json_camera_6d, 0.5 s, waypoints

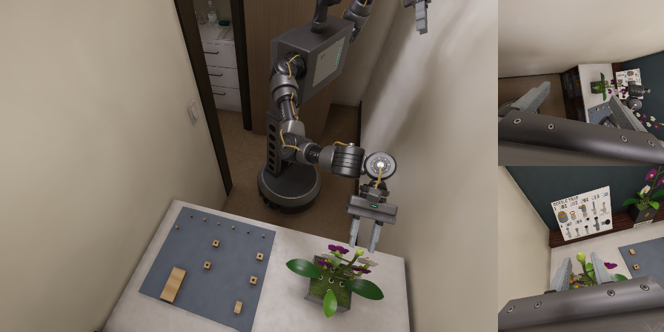R 293 205 611, -22 97 0, -95 -22 24, 36. L 551 -439 746, 22 95 23, -61 32 -73, 110. Base. Camera 1096, -6 -60 -80
{"right": {"position": [0.293, 0.205, 0.611], "rotation": [-0.237, -0.050, -0.970, -0.946, -0.217, 0.242], "gripper": 0.036}, "left": {"position": [0.551, -0.439, 0.746], "rotation": [0.765, -0.016, -0.644, -0.607, 0.317, -0.729], "gripper": 0.110}, "base": [0.000, 0.000, 0.000]}

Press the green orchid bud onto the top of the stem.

{"right": {"position": [0.298, 0.188, 0.611], "rotation": [-0.237, -0.050, -0.970, -0.945, -0.219, 0.242], "gripper": 0.036}, "left": {"position": [0.551, -0.439, 0.746], "rotation": [0.765, -0.016, -0.644, -0.607, 0.316, -0.729], "gripper": 0.110}, "base": [0.000, 0.000, 0.000]}
